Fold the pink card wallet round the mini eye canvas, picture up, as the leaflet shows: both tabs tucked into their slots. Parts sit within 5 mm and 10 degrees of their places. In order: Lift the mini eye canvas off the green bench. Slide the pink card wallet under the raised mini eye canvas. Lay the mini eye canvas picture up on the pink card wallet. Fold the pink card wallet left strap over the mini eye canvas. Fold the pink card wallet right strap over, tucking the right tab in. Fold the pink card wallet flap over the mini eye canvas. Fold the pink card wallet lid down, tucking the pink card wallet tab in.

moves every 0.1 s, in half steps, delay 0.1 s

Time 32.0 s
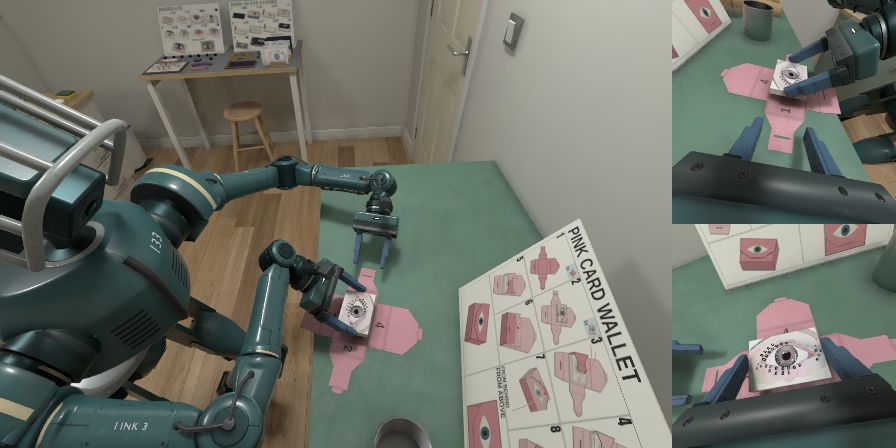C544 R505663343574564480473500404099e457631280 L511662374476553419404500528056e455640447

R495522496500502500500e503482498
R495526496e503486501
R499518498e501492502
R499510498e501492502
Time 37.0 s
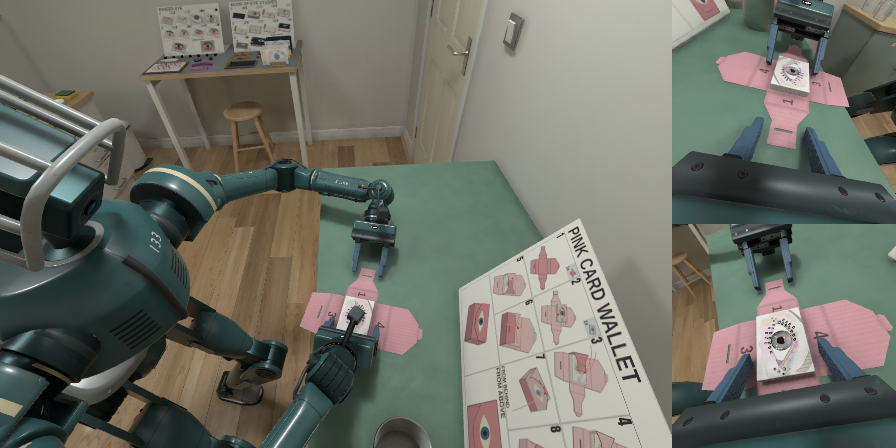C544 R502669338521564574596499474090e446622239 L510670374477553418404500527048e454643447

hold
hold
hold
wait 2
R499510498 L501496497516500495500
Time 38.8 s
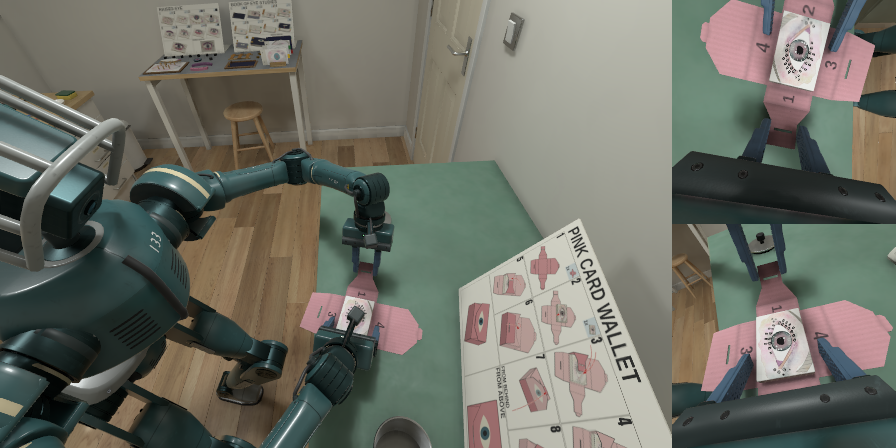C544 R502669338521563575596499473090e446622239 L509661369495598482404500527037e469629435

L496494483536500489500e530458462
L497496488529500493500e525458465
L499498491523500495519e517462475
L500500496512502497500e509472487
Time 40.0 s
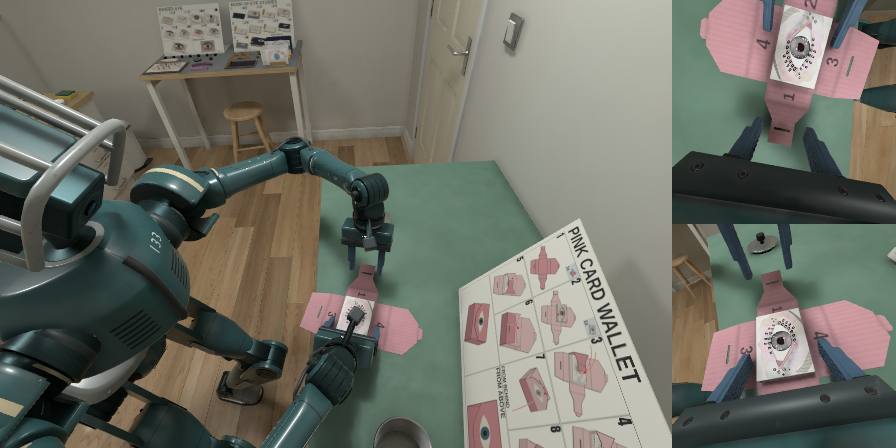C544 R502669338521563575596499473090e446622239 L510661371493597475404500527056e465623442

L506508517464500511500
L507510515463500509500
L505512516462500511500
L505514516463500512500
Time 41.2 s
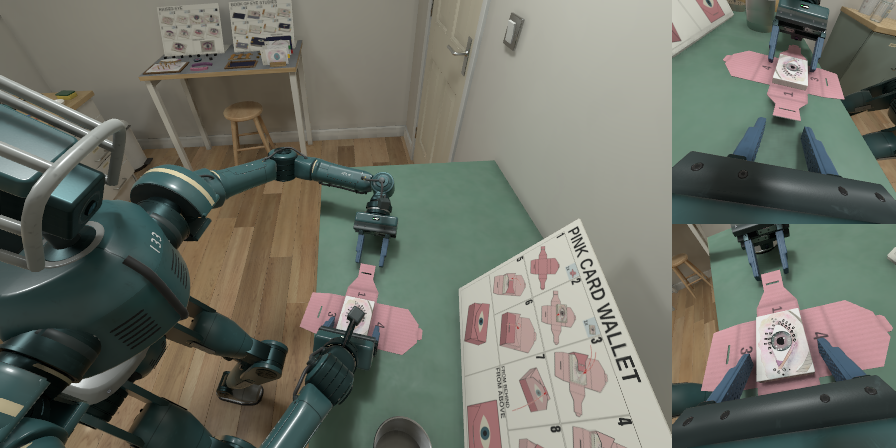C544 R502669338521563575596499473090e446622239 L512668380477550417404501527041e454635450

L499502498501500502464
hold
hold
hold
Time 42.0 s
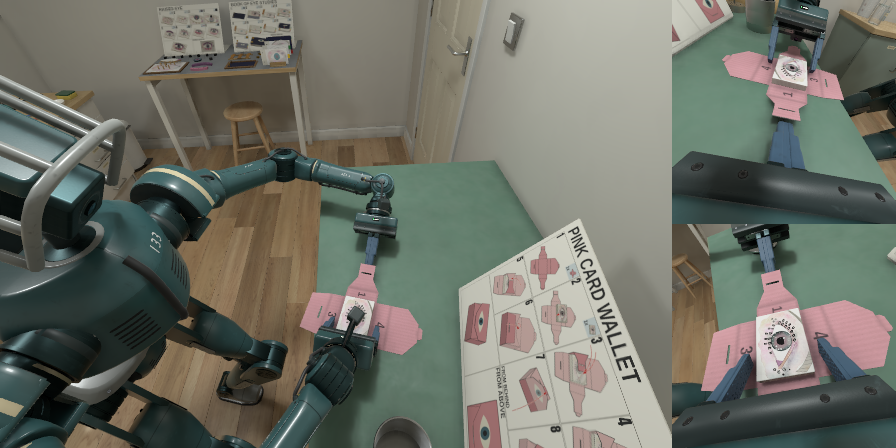C544 R502669338521563575596499473090e446622239 L512669378476550417404500528000e455636449

R497516499 L493482471
L493484474503500498500
L493488471509500496500
L493484471517500494500
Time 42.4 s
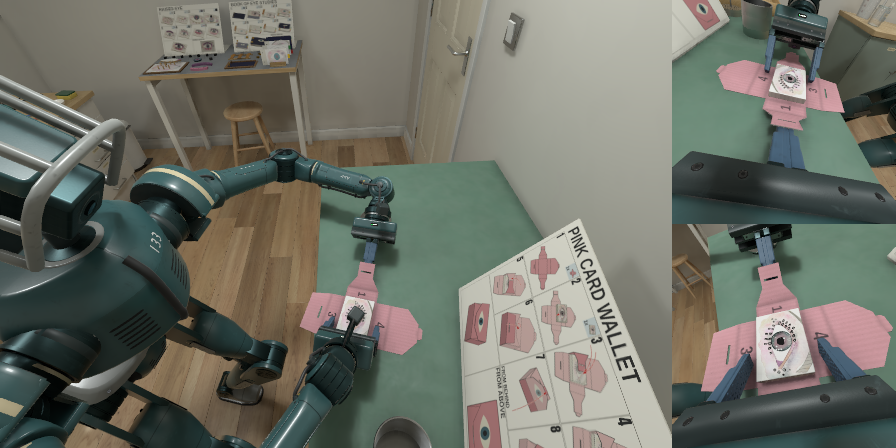C544 R502669338521563575596499473090e446622239 L510666371476552418404500528000e455635449

L491476468520500494500
L491474463523500495500
L489478457523500495500
L488484453522500493500
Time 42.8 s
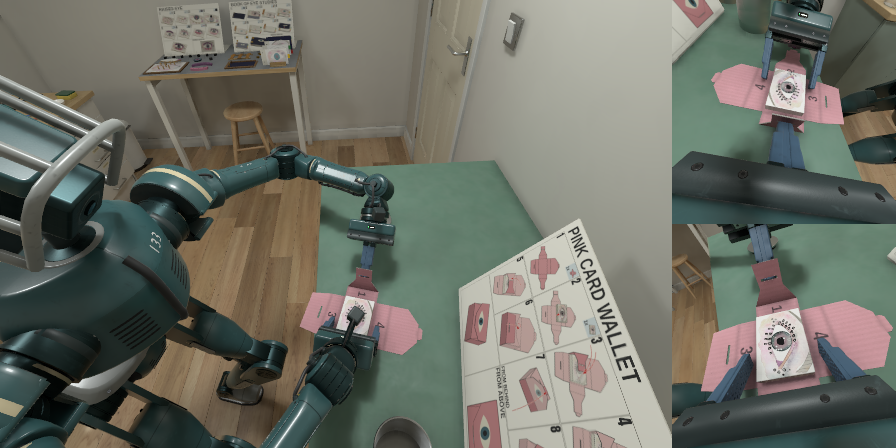C544 R502669338521563575596499473090e446622239 L508661364479565427404500528000e459631446

L487494454522500493500
L488502455522500493500
L490510459522500493500
L493514467520500494500
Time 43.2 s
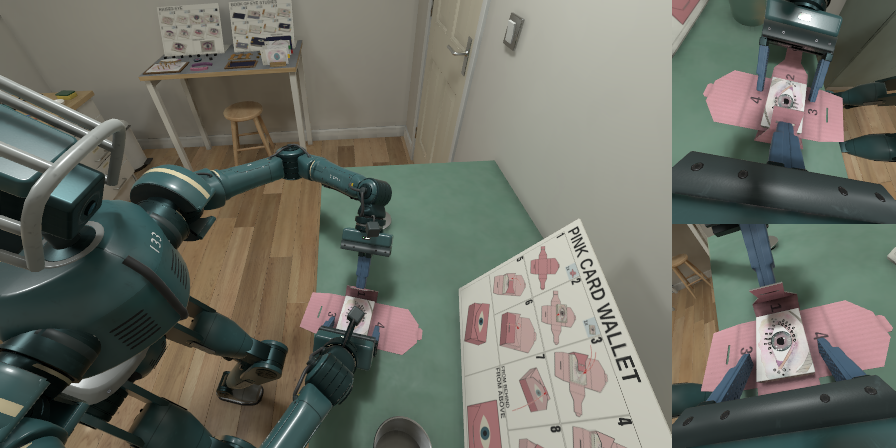C544 R502669338521563575596499473090e446622239 L505660354483578439404501528000e465629441

L494516476517500496500
L498512489511500498500
L500510504
L503510512
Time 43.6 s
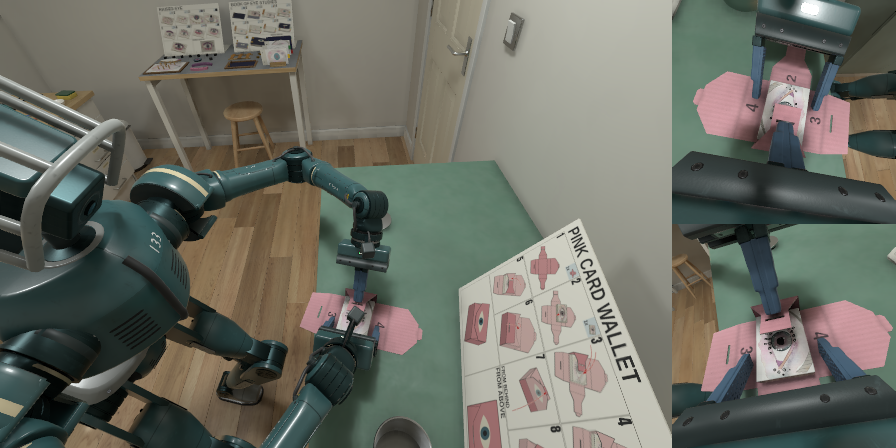C544 R502669338521563575596499473090e446622239 L504662350485584448404500528000e467628438

R497512495498500504495 L505510511
R489492476501500502500 L504508507
R482472454504500500460 L502506503
R480466436509500499460 L500504500
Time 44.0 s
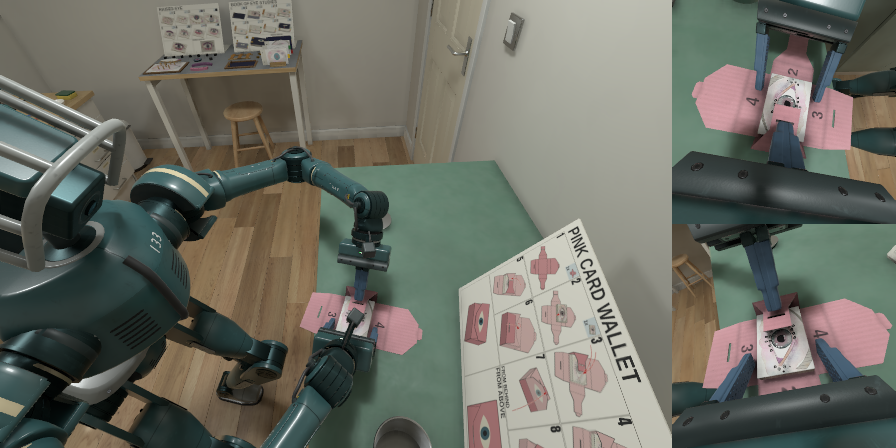C544 R501668335521562575596500473081e443622234 L505664352485584448404500528000e466629439

R477480424511500498460 L500506500
R475494416512500497460
R475498414512500497460
R475502416512500497460
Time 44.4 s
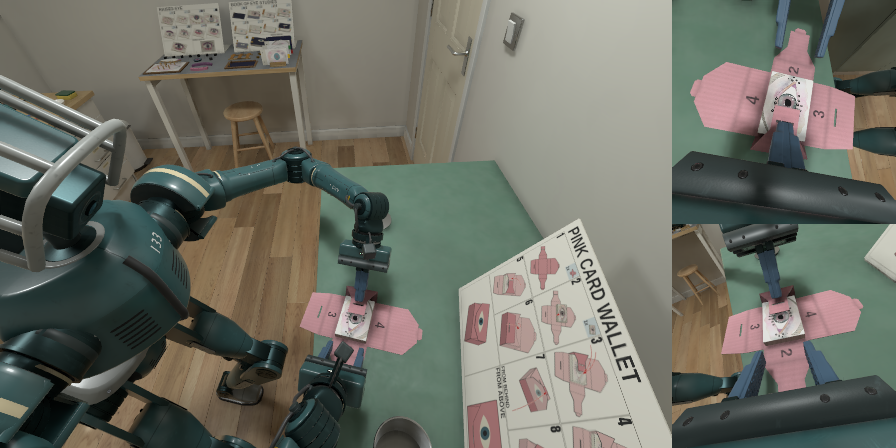C544 R496664318523556580596500473045e429627220 L504665352485584448404500528000e466629439

R477508424511500498460
R483520444506500498500
R492530465
R496528483
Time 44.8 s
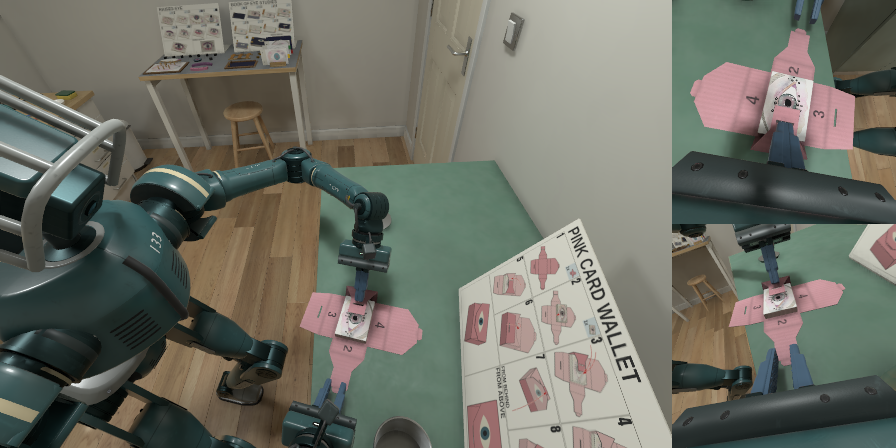C544 R492667304524550583596500473009e418632214 L504665352485584448404500528000e466629439

R500516496
R500508500e504498502
Re503496501
R500504500501500502500
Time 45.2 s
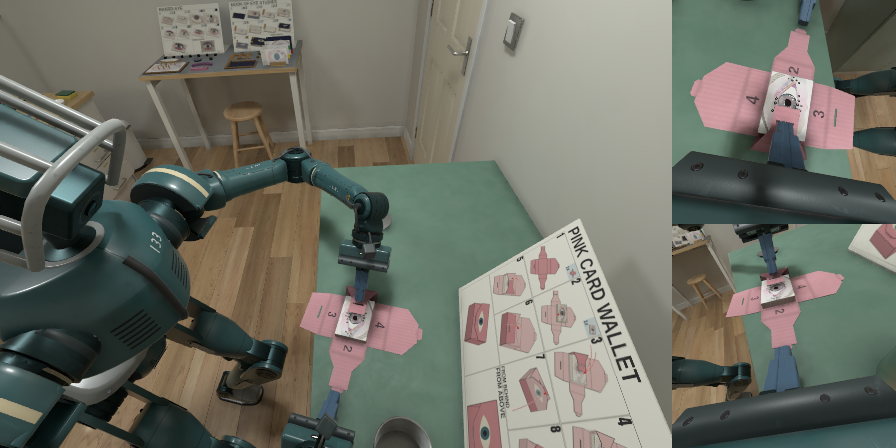C544 R491669302524550583596500473000e418632214 L504665352485584448404500528000e466629439

hold
R500504500500500500500
hold
hold
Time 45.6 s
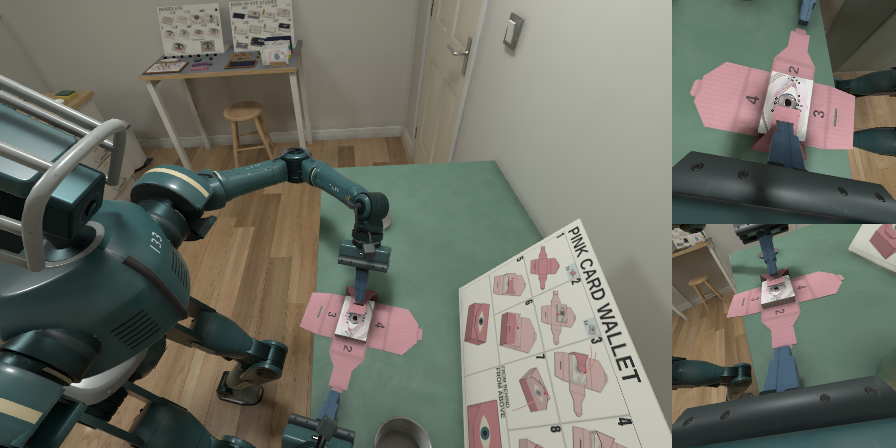C544 R491669302524549584596500473000e418633214 L504665352485584448404500528000e466629439

L499504498
L500504496
L497504492
L498502489
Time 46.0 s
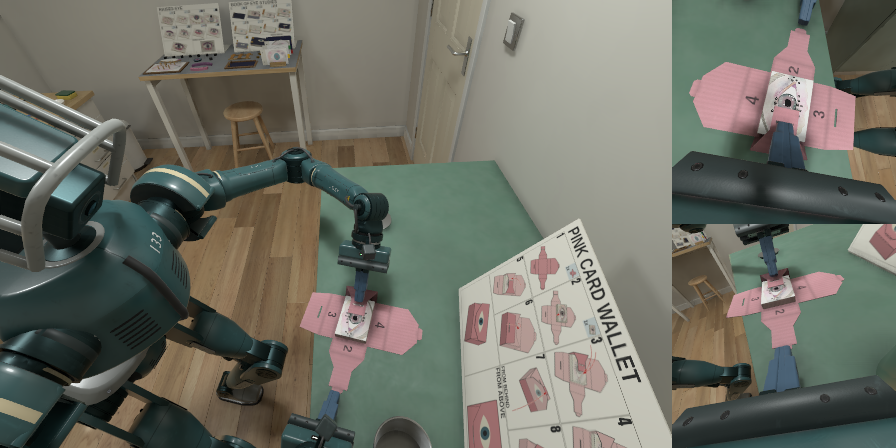C544 R491669302524549584596500473000e418633214 L504665352485584448404500528000e466629439

L497502488
L497502488
L497502492
hold
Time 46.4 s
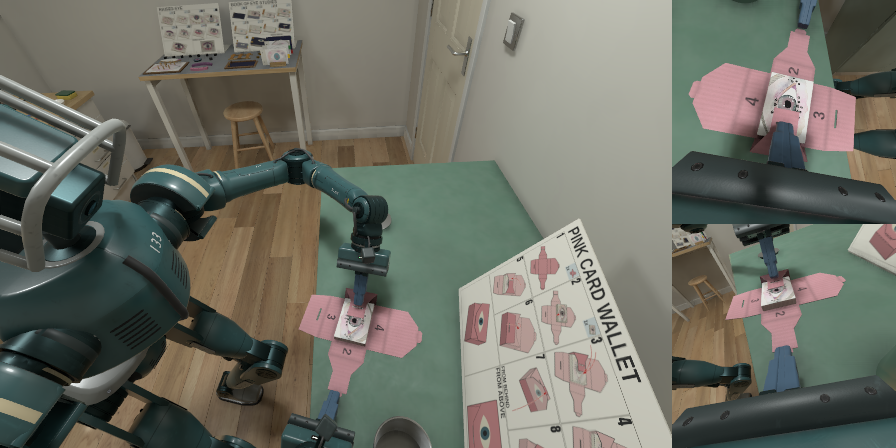C544 R491669302524549584596500473000e418633214 L504665350485584448404500528000e467629438

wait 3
L501502497
L500502496
L497502492
L497500488
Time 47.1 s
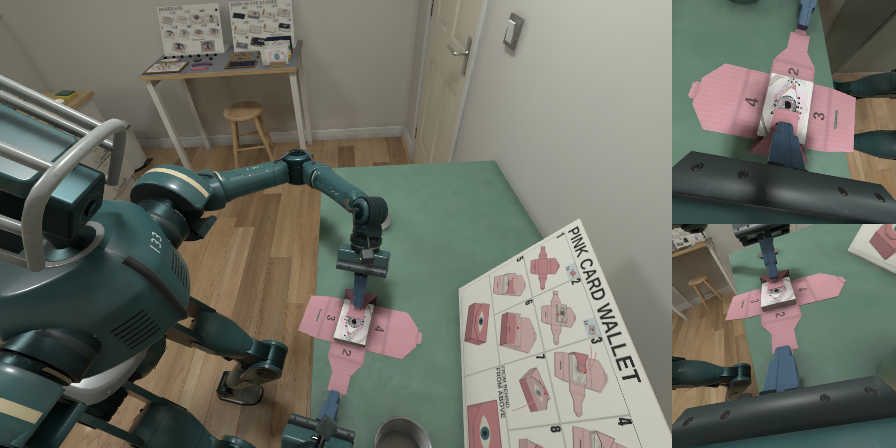C544 R491669302524549584596500473000e418633214 L503665349485584448404500528000e467629437

L497502488
L498500489
L498500494
L500500496
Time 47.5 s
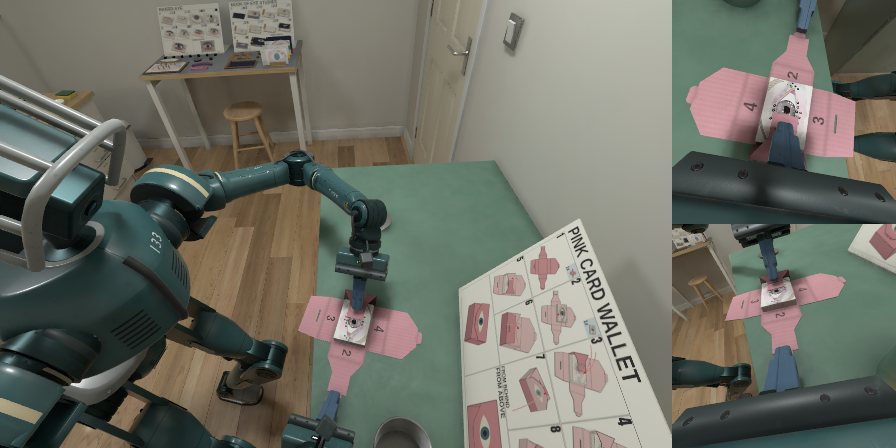C544 R491669302524549584596500473000e418633214 L503665347485584448404500528000e468630436

hold
hold
hold
L502502499
L501504497
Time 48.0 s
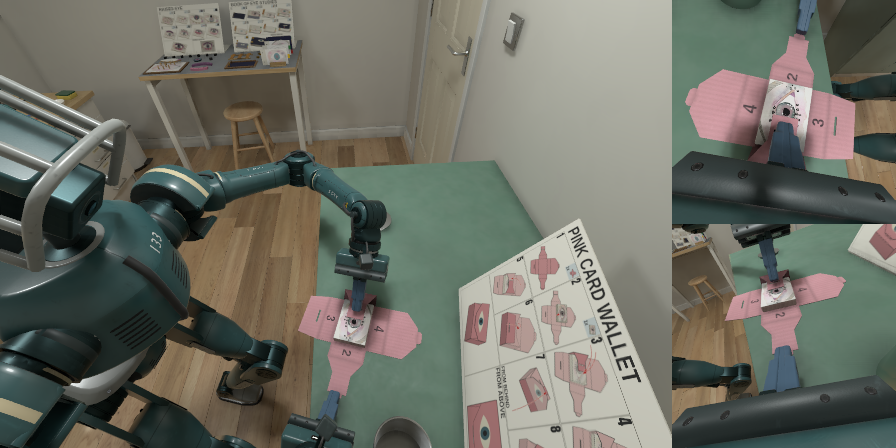C544 R491669302524549584596500473000e418633214 L503665346485584448404500528000e468630436

L498504494
L496502491
L495502489
L496502491
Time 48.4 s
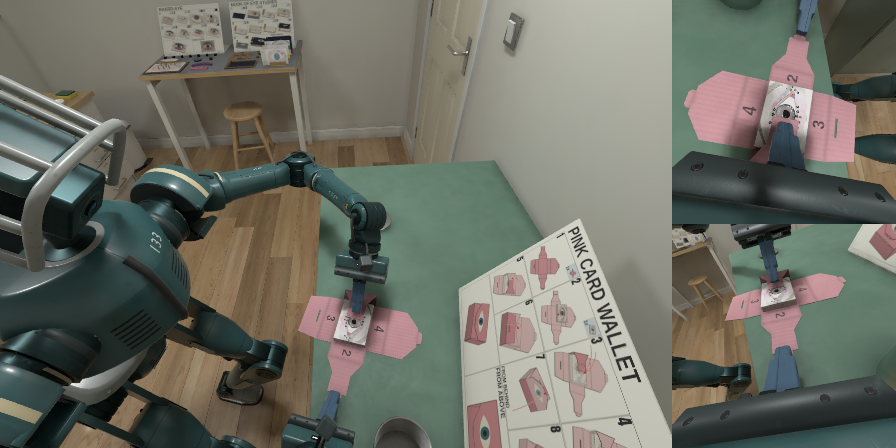C544 R491669302524549584596500473000e418633214 L502666345485584448404500528000e469630435

L498502494
hold
hold
hold
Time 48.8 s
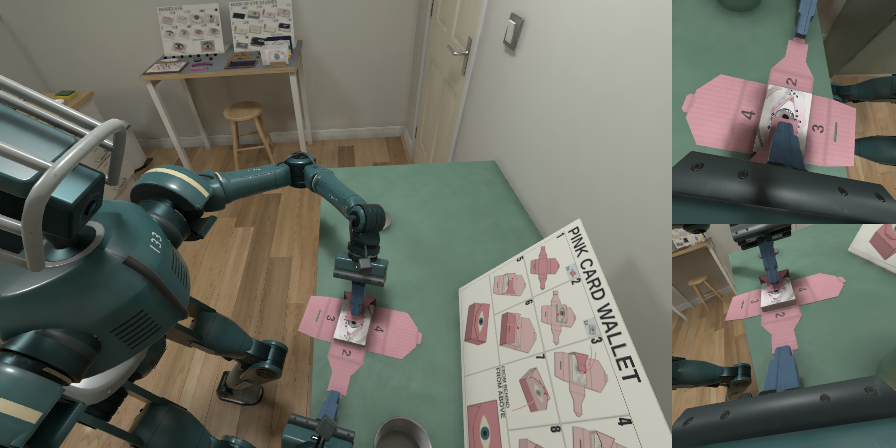C544 R491669302524549584596500473000e418633214 L502666344485584448404500528000e469630435

hold
R500506500
R500510500 L501504497
L498504494
L498504489
L497504488
L496504486
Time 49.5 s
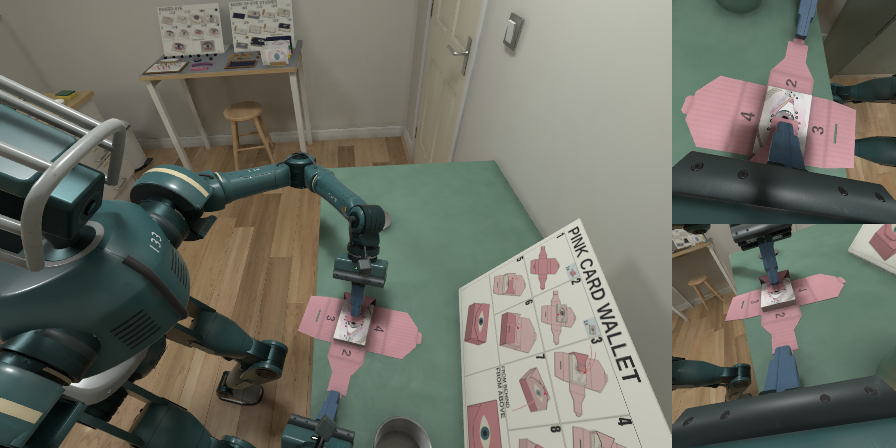C544 R491669302524549584596499473000e417633214 L502666343485584448404500528000e470630434

L497504488
L498506489
hold
L500506496
